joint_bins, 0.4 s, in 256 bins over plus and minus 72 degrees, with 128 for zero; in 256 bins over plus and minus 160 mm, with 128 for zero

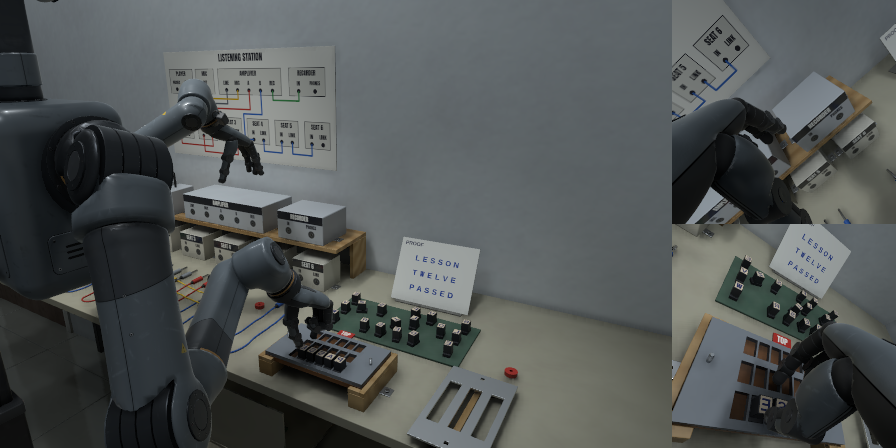R joints -19 31 -32 132 -13 -75 53, 402 -207 93, -1 -1 -100, 97 -23 -1, 13, tips 17 26 123, 25 67 125, 6 44 75, -13 40 67. L joints 40 46 -27 121 38 -98 51, 583 168 346, 0 0 -100, -100 0 0, 96, tips 17 13 122, 29 -106 123, 6 -107 125, -18 -107 121. Torso joints 725. Base. Camera -225 -776 607, 75 59 -31, 61 -79 -1

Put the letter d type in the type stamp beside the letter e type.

156 118 137 106 139 107 127 37 128 128 128 128 128 128 128 128 128 128 128 128 128 128 128 128 128 128 128 255 128 128 128 128 128 128 128 128 128 128 128 128 128 128 128 128
